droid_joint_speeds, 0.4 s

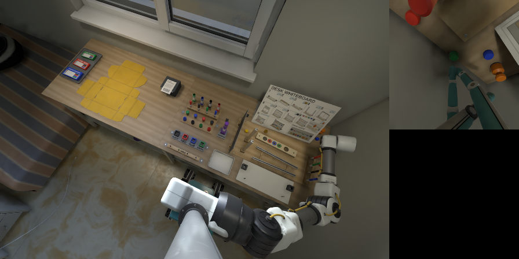R joints 43 50 -43 63 39 -65 -8, 673 -657 66, 33 -33 -89, 92 33 22, 48, tips 0 79 173, -2 8 213, -1 -3 212. Torso joints 402. Base. Camera 40 12 1155, 33 16 -93, 42 -91 -1

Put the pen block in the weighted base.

[0.00, -0.04, -0.01, -0.09, -0.01, 0.07, -0.02, 0.74, 0.000, 0.000, 0.000, 0.000, 0.000, 0.000, 0.000, 0.000, 0.000, 0.000, 0.000, 0.000, 0.000]
